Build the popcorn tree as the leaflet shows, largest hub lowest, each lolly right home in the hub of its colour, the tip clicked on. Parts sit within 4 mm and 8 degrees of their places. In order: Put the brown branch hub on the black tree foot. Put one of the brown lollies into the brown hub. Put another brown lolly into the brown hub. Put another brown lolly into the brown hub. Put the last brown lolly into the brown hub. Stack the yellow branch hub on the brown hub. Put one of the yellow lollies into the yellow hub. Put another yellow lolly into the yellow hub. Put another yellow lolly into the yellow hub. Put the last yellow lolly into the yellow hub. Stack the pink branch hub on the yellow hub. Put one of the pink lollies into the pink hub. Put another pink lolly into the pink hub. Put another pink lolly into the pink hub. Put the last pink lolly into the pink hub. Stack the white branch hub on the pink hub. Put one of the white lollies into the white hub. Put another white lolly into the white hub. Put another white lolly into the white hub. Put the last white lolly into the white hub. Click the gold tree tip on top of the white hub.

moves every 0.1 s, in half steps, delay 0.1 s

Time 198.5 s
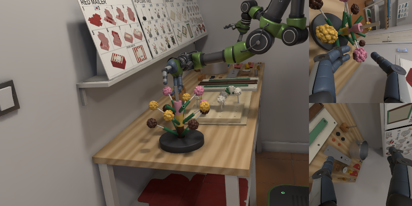C518 R622556741454552572473414544126t500425646i512574647m488574647e684554645 L513578545472552419453419465050t500534645i512467646m488467647e611545557

L573494624530516502500
L576504629533516503500
L576512632534518502500
L576518632535518503500
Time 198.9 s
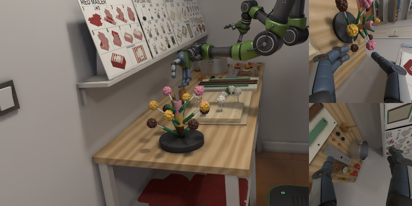C518 R622556741454552572473414544126t500425646i512574647m488574647e684554645 L523577563466562429451424457051t500535645i512467646m488466647e620548558

L575524630535518503500
L575532628535518503500
L575536628534516502500
L574542626534516502500
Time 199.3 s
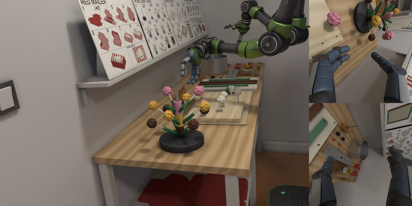C518 R622556741454552572473414544126t500425646i512574647m488574647e683554645 L534580584458573445448432449051t500535645i512466646m488466647e626549560

L571546625534516502500
L570552624534516502500
L570556619534516502500
L564558611532516501500
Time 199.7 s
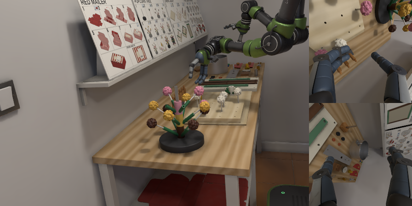C518 R622556741454552572473414544126t500425646i512574647m488574647e683554645 L545588604453580463444441442051t500535645i512466646m488466647e630549563

L556556597529514500500
L537554569522512500500
L519550537
L505538516507504500500
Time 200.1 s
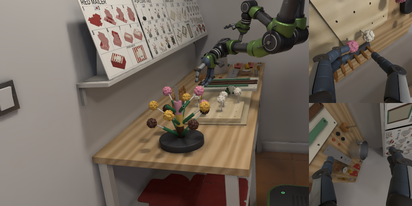C518 R622556741454552572473414544126t500425646i512574647m488574647e683554645 L553596620450584479440449439051t500535645i512466646m488466647e632548567

L499524503
L499512498
hold
hold
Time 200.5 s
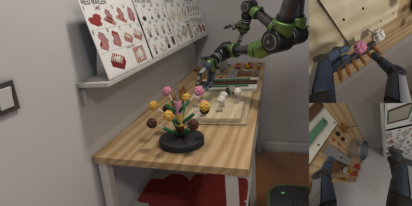C518 R622556741454552572473414544126t500425646i512574647m488574647e683554645 L554602622450585482439451438051t500535645i512466646m488466647e632548567

hold
L495514492
L487526487t500496500i500504500m500504500
L482536483t500497500i500502500m500502500
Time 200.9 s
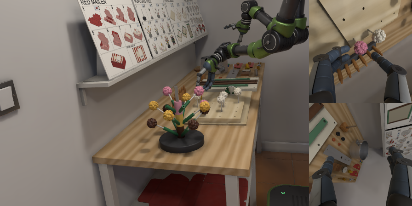C518 R622556741454552572473414544126t500425646i512574647m488574647e683554645 L554603622450585482439451438051t500535645i512467646m488466647e632548567

L482538483t500494499i500504499m500505499
L487528487t500499500i500501500m500501500
Lt500496500i500503500m500503500
Lt500501501i500501501m500500501
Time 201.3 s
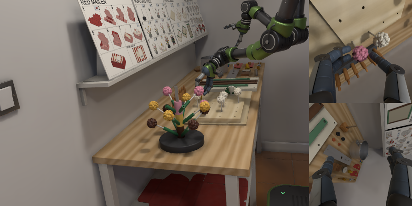C518 R622556741454552572473414544126t500425646i512574647m488574647e683554645 L551608620450585482439451438043t500530645i512470646m488470646e631548568

Lt500497500i500501500m500502500
Lt500497500i500503500m500503500
Lt500495500i500510500m500505500
Lt500495500i500506500m500505500
Lt500498500i500505500m500505500
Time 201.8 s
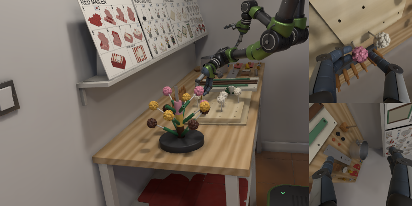C518 R622556741454552572473414544126t500425646i512574647m488574647e683554645 L551609620450585482439451438036t500527645i512474646m488473647e630548568

Li500501500m500501500
Lt500495499i500504499m500502499
Lt500492497i500506498m500505498
Lt500490497i500508498m500506498
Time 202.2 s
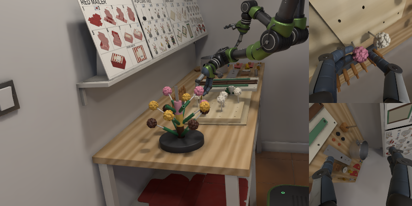C518 R622556741454552572473414544126t500425646i512574647m488574647e683554645 L551609620450585482439451438034t500526646i512475647m488474647e630548568

hold
Lm500507499
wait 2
L501482497t500490497i500509497m500508498
L501466497t500489497i500510498
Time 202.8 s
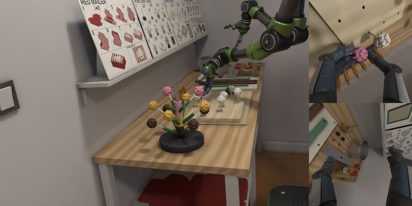C518 R622556741454552572473414544126t500425646i512574647m488574647e683554645 L551609620450585482439451438032t500524645i512476647m488476646e630548568

L501450497m500509498
L502442496i500510498
L502444496
L502452496
